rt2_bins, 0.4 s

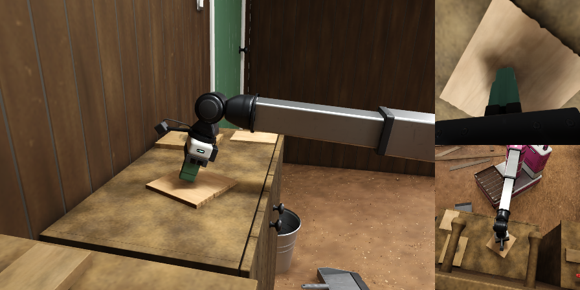R 708 822 33, 14 32 -94, 92 -39 0, 0. Camera 2 1146 387, 81 -47 -33, -50 -86 0

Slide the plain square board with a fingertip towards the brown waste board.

0 129 128 126 128 128 128 254
